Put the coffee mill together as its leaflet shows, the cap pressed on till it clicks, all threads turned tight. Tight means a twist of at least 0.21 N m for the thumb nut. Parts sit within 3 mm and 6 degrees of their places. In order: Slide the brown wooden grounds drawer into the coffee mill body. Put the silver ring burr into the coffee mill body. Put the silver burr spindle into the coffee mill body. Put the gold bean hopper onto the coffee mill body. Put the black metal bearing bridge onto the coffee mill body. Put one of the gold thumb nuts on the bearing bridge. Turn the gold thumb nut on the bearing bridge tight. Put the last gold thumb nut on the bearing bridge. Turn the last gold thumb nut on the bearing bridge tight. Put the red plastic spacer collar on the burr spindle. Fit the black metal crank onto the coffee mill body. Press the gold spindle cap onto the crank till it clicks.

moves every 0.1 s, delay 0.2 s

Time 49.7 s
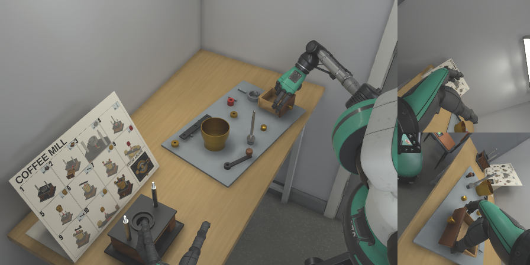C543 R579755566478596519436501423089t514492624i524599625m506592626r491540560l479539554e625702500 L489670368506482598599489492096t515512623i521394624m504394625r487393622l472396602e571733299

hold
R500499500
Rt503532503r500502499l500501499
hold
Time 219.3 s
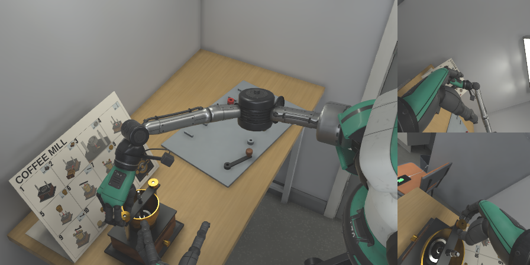C543 R454722412500600501447501415020t514529623i524565624m506563624r490540563l479539557e537681468 L489670369506482598599489492096t515512623i521394624m504394625r487393622l472396602e571734299

R500499497500549501500r500500497l500500498
R500499497500551501500t505517495l500500498
R500499497500554500500r500501497l500500498
R500499497500556500500
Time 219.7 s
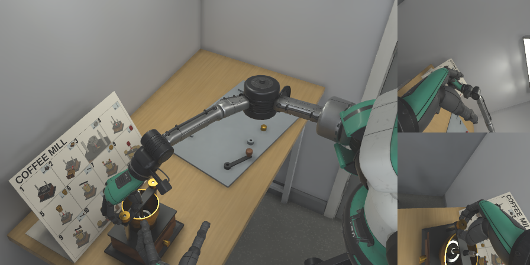C543 R454723412500600501405501470020t513529623i524564625m506563624r490540560l479540554e541677476 L489670368506482598599489492096t515512623i521394624m504394625r487393622l472396602e571734299

R499499497500558500500t506515496i498493498m500495498l500501499
R499499497501559500500t506514496r499501499l500501499
R499499498501559500500i499494498m500496499
R500499498501553500500t504510498i500496499m500497499r500501499
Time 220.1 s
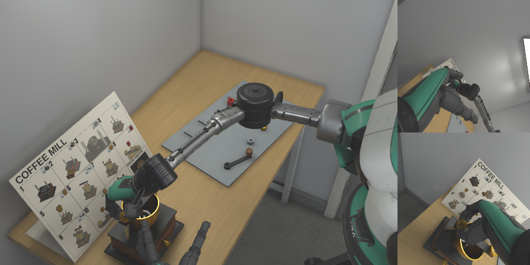C543 R454722412500600499412501548020t513529624i523564625m506563624r490541557l479540552e536676466 L489670368506482598599489492096t515512623i521394624m504394625r487393622l472396602e571734299

R500499498501534500500t501503500i500499500m500499500r501500500e492497460
R499500498501515500500t500499500i500501500m500500499
Rt500498500m500501500r500499501
R500500499t500498500i500502500
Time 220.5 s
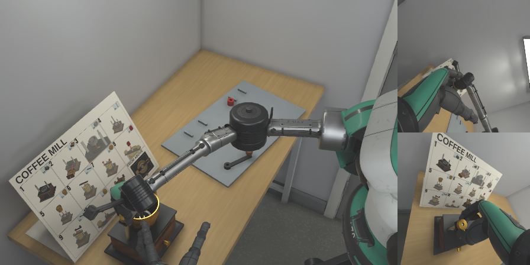C543 R454722412500600500456500590022t513528624i524566625m506565624r491542557l479541551e530676446 L489670368506482598599489492096t515512623i521394624m504394625r487393622l472396602e571734299

Rt500498500m500501500
hold
R500500500500495500500
R500499500500475500500
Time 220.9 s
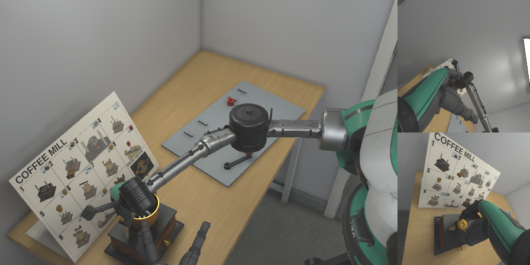C543 R454722411500600500457500590026t513526624i524567625m505567624r490541558l479541551e530676444 L489670368506482598599489492096t515512623i521394624m504394625r487393622l472396602e571734299

R500499501500454500500
R500499501500444500500m501499499e515499555
R501499501500442500500
R500499500500442500500
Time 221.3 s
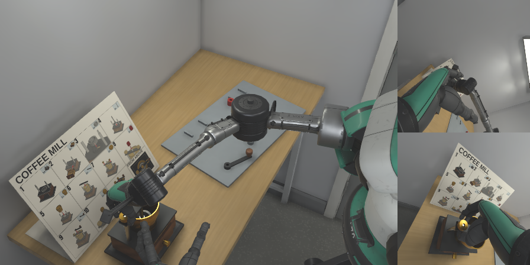C543 R453722411500600501423500563027t513525624i524568625m505567624r490541558l479541551e532676455 L489670368506482598599489492096t515512623i521394624m504394625r487393622l472396602e571734299

R500499500499443500500t501499500m500501501r500500502l500499502e518504535
R500499501499446501500
R500498501499448501500r500500503l500500503e509501515
R499500501499450500500t501500500i500501500m500501500r500500504l500500503
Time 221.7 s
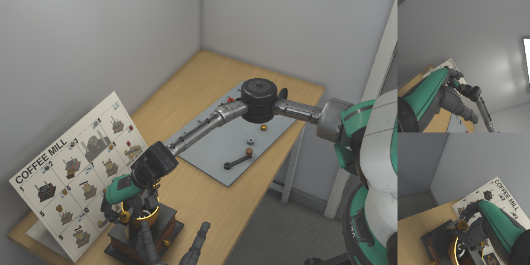C543 R454722411501600501401501487028t513525624i524568625m506567624r490541559l479540552e539677472 L489670368506482598599489492096t515512623i521394624m504394625r487393622l472396602e571734299

R498498501499452500500t501500500m500501500r500500504l500500503
R499500500499451500500t501504500i500497500m500497500r500500505l501499505
R500500500499450500500m500496501
R500501500499454500500
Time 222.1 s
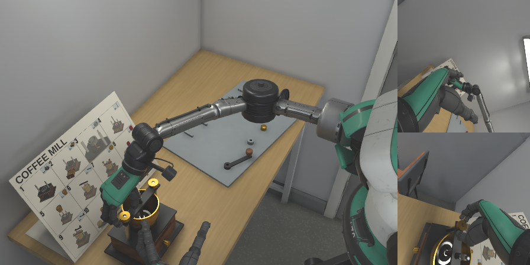C543 R454722412500600501434501425029t514525624i524568625m506568625r490540563l478540556e540679474 L489670368506482598599489492096t515512623i521394624m504394625r487393622l472396602e571734299

R500500499499471500500i500501500m500501500
R500500499500494500500t501509498i499498499m500499498r500500498l500500498
R500499500501522500500t501517495i499494498m500495497r500500497e510499524
R500499501501542500500t502519494i499493498m500494497l500500497
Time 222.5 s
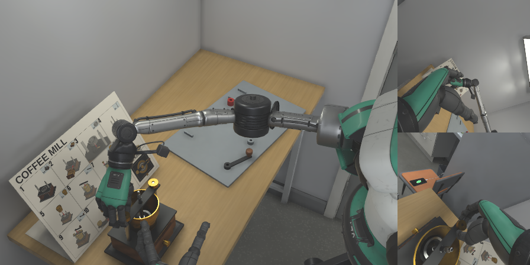C543 R453722412500600500480500402025t515526624i524566625m506565625r490541566l479539559e534681461 L488670368506482598599489492096t515512623i521394624m504394625r487393622l472396602e571734299

R501499499500550500500t502519494i499492498m500494498r499500497l501500497
R501498498499549501500i499491498r499500497
R501498498499549501500t504517495m500493498l501501498
R500499498499549500500r500500497l500500498
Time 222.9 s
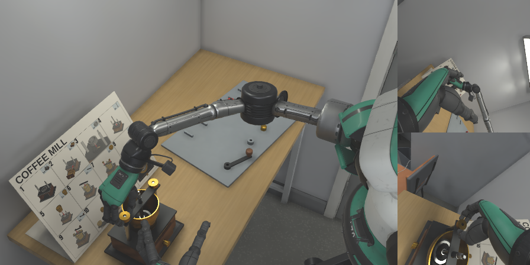C543 R454723412500600501430501429020t514529623i523565625m506564624r490540562l479539556e539680473 L489670369506482598599489492096t515512623i521394624m504394625r487393622l472396602e571734299

R500499498500551500500i499492498m499494498l500500498
R500499497501554500500t505515496i499493498r500501497l500500498
R500499497501557500500t505514496i499494498m500495498l500501498
R500499498500559500500t506513497m500496499r500501498e480495458
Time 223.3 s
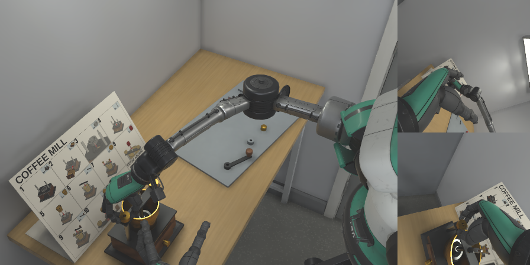C543 R454723412500600500400500492020t513529624i524564625m506564624r490540559l479540553e540676475 L489670368506482598599489492096t515512623i521394624m504394625r487393622l472396602e571734299

R500499498500559500500r500501498l500501499
R499499498501558499500t506512497l500501499
R500500498501550499500t503508498i499497499m500498499r500501500
R500500498501530499500t500502500i500499500m500499500r500500501l500500501
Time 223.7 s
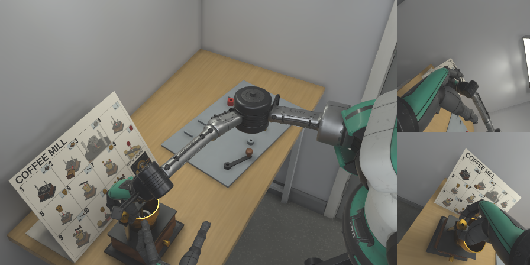C543 R454722412499600499427500568021t514528624i524565625m506564624r490542557l478541551e533675460 L489670368506482598599489492096t515512623i521394624m504394625r487393622l472396602e571734299

R500499498501503499500t500499500i500501500m500501500l500499501
R499499499501473500500t500498500i500501500m500501500e505496527
R500499500501452500500t500498500i500502500m500501500
R501499501501443500500t500498500m500500499
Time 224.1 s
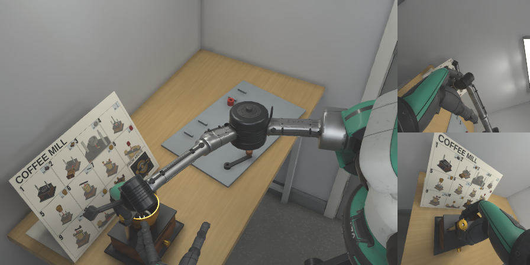C543 R453722411500600500449500586024t513528624i524566625m505566625r490542557l478541552e530676446 L489670368506482598599489492096t515512623i521394624m504394625r487393622l472396602e571734299

R501499500500442500500e519501550
R500499501500442500500
R500499501500443500500
R500499501500446500500
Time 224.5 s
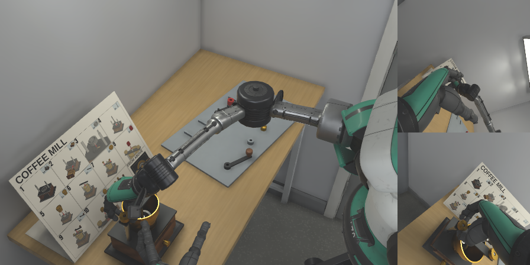C543 R454722411500600501403500523027t513526624i524568625m505567624r490542557l478540552e536675466 L489670368506482598599489492096t515512623i521394624m504394625r487393622l472396602e571734299

R499499502499449500500t500499500m501501500r500499501l501500501
R499500502499451500500e501506501
R499500502499452500500r500499501
R499500500500451500500t501500500i500501500m500501501r500500502l500500502
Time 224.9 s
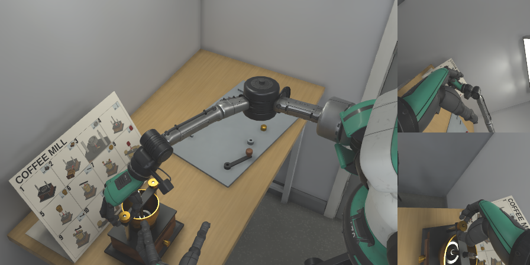C543 R454722411500600501414501449028t513525624i524568625m506567624r490541558l478540553e541678475 L489670368506482598599489492096t515512623i521394624m504394625r487393622l472396602e571733299

R500501500500449500500m500501501r500500504l500500503
R500500499499457500500t502504500i500497500m500497501r500500507l500499506
R501500499499475500500t501502500i500499500m500500501
R501500500500491500500t501508499i500497500m500498499r500500502l501499502
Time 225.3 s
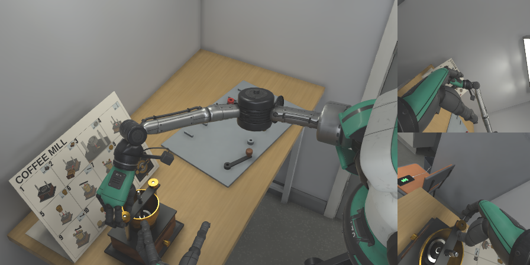C543 R454722412499600501467501405029t514525624i524568625m506568625r490541561l478540555e537680467 L489670368505482598599489492096t515512623i521394624m504394625r487393622l472396602e571733299

Rt501515496i499495498m500495497r500500497l501500498
Rt502520495i499493498m500493497r500500497
Ri499494498r500500497l501500497
Rt501518495i499493498m499493498r500500497l500500498
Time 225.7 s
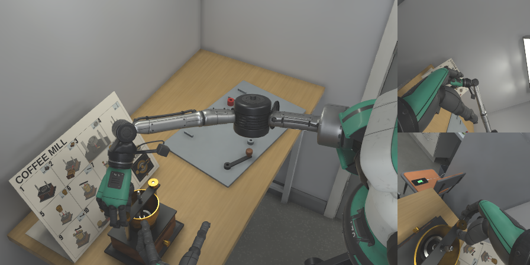C543 R454722412500600500481500402022t515528624i523565624m506565624r490540563l479539557e534680461 L489670368506482598599489492096t515512623i521394624m504394625r487393622l472396602e571733299

R499499499500509500500i499492498l500500498
R499499499500529500500r500500497l500500498
R500499499500545500500r500500497l500501498e518497540
R500499499500550501500t501517495i499494499m500496499l500501498
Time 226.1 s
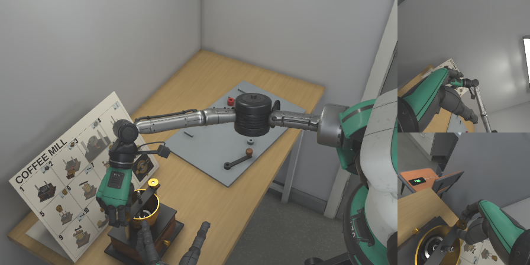C543 R454722412500600501472501404020t515529624i524564624m506564624r490540560l479539555e535680462 L489670368506482598599489492096t515512623i521394624m504394625r487393622l472396602e571733299

R500499498499549501500t502516495r499501498l500501498
R499499498499549501500t502514496m501496499
R499499498499549500500t503513497i499496499m501497499l500501499
R499499498500552500500t503512497r500501499
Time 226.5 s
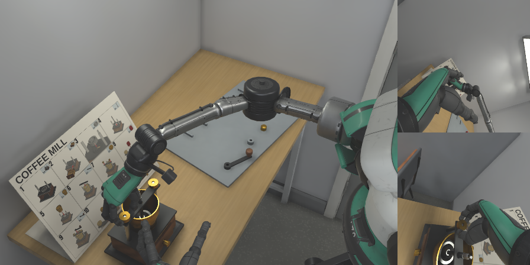C543 R454722412500600501417500445020t514529624i524564625m505564624r490541557l479540552e541678475 L489670368506482598599489492096t515512623i521394624m504394625r487393622l472396602e571733299

R499500498500555500500t503511497i499497499m500498499l500501499
R499500498500557500500t504509497i499498499r500502499
R500500499501558500500t504509498m500498499
R500500499501558499500e480497448
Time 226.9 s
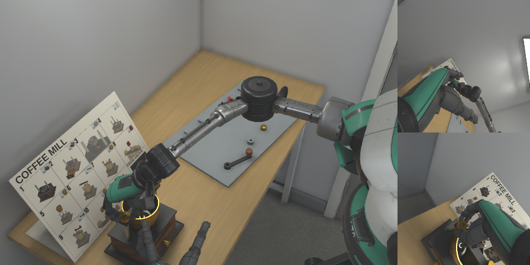C543 R454722412500600499401500517021t513528624i524564625m506565624r490542556l478542551e539675472 L489670368506482598599489492096t515512623i521394624m504394625r487393622l472396602e571733299

R500500499501559499500t504514497i499495499m500495499
R500500499501547499500t502507498i500497499m500498499
R501500499501525500500t500499500i501500500m500499500
R500500500501496500500t500498500i500501500m500501500
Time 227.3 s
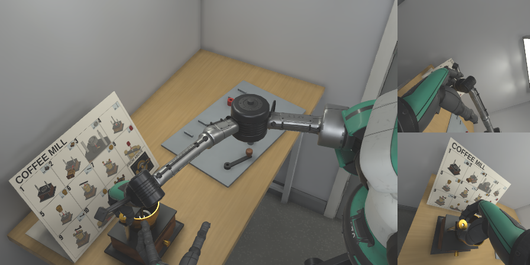C543 R454722412499600500445500584021t514530624i523565625m506565625r490543556l478542551e531675452 L489670368506482598599489492096t515512623i521394624m504394625r487393622l472396602e571734299

R500500500501468499500t500497500i499502500m500501500e507497533
R500499500500449499500i499502500m500501500
R501499501500443500500
R501500501500442500500t500499500e519502549
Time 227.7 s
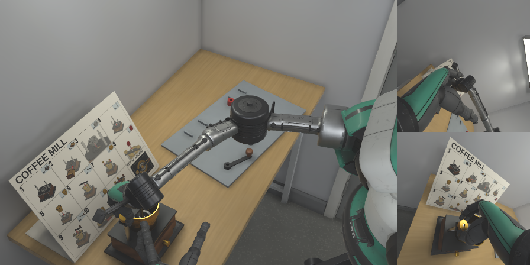C543 R453722411500600501431499573025t514527624i523566625m506567625r490543556l478542551e531675451 L489670368506482598599489492096t515512623i521394624m504394625r487393622l472396602e571734299

R501499501500442500500
R500499501500443500500r500499502l500499501
R500499501499446500500i500501500m500501500r500498503l500499503
R500499501499449500500t501499500r500498503
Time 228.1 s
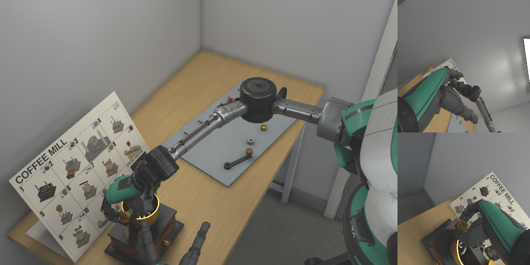C543 R454722411500600501400500499027t514526624i523567625m506568625r490543556l478542551e538675470 L489670368506482598599489492096t515512623i521394624m504394625r487393622l472396602e571733299

R499499501499451501500r500498503
R499500501499452500500t501501501m500499501r500499507l501498507
R499500501499451500500t501504501i501497501m500496501e487505477
R500500500500449500500t501499500m500496500
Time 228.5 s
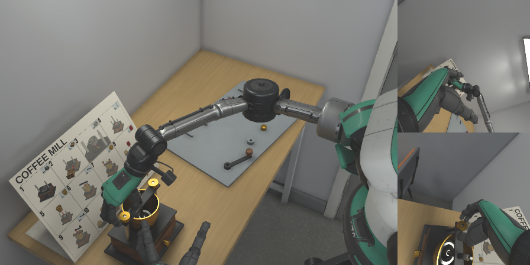C543 R454722412500600501426501432029t514525624i523568625m506568625r490540560l478541554e541679475 L489670368506482598599489492096t515512623i521394624m504394625r487393622l472396602e571733299

R500500500499460500500t500502499i500501500m500499499
R501500498499479500500t500506499i499500499m500499499l500501499
R501500500500506500500t500512498i499498499m500497499r500500497l501500497
R501499501501532500500t501517496i499494499m500494498l501500497
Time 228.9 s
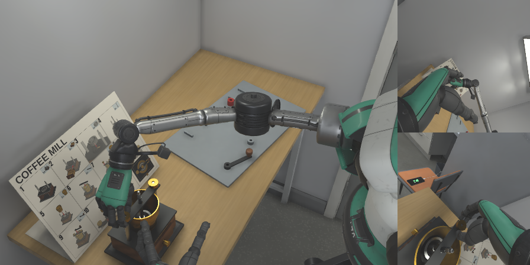C543 R453722412500600500478500402026t515525624i524567625m506565625r490540566l479539560e535680463 L488670368506482598599489492096t515512623i521394624m504394625r487393622l472396602e571733299

R501499500500547500500t502521494i499493498m500493497r500500497l501500497e518497539
R501499498499550500500t503517495r500500497l501500497
R501499497499549500500t503515496i499492498m500493498
R500499497499549501500t504514496i499493498r500500497l500500498
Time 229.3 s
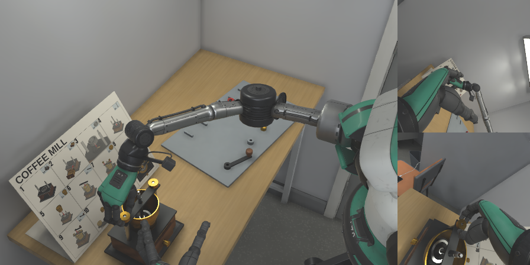C543 R454723412500600501438501422020t513530624i523566625m506563624r490540562l479539556e539680471 L489670369506482598599489492096t515512623i521394624m504394625r487393622l472396602e571734299

R500499497499550501500t504513497i500494499m500494499r500501497l500500498
R500499497500553500500t505512497i500496499m500496499l500501498
R500499497500556500500t504510498i500497500m500497499r500501498l500501498
R500499497500558501500t504508498i499498499m500498499r500501498
